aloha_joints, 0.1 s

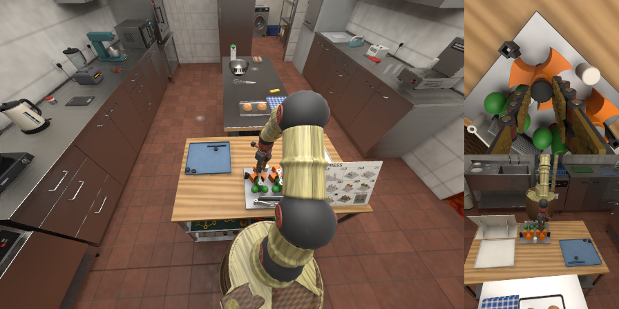R joints 28 11 39 98 0 32 132, 473 -234 964, 0 0 -100, 35 -94 0, 30. Torso joints 306. Base. Camera 46 157 1792, 57 -26 -78, -42 -91 0
[0.487, 0.194, 0.674, 1.707, -0.002, 0.566, 2.295, 0.23, 0.306, 0.000, 0.000, 0.000]

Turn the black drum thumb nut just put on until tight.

[0.486, 0.196, 0.674, 1.704, 0.001, 0.568, 2.784, 0.00, 0.306, 0.000, 0.000, 0.000]
